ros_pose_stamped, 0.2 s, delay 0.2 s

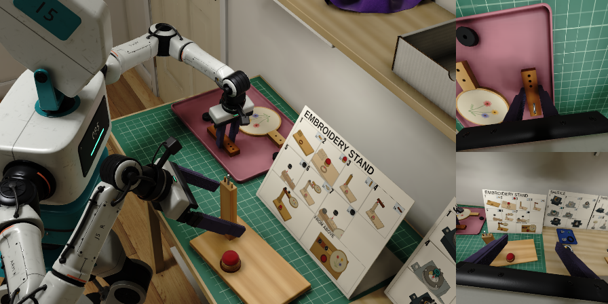R 483 -196 345, 66 38 -64, 50 -86 0, 128. L 396 394 24, -15 19 -97, -78 -63 0, 33. Base. Camera 621 -1086 1275, -11 75 -65, 99 14 0
right_pose: {position: {x: 0.4826, y: -0.1959, z: 0.3451}, orientation: {x: -0.874, y: -0.237, z: -0.409, w: 0.109}}
right_gripper: {position: 0.1280}
left_pose: {position: {x: 0.3959, y: 0.3944, z: 0.0241}, orientation: {x: -0.896, y: 0.427, z: 0.110, w: 0.051}}
left_gripper: {position: 0.0331}
base: {forward: 0.0000, left: 0.0000, turn_left: 0.000}

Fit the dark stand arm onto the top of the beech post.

right_pose: {position: {x: 0.4824, y: -0.1963, z: 0.3450}, orientation: {x: -0.874, y: -0.237, z: -0.409, w: 0.109}}
left_pose: {position: {x: 0.3952, y: 0.3943, z: 0.0624}, orientation: {x: -0.896, y: 0.427, z: 0.109, w: 0.051}}
left_gripper: {position: 0.0000}
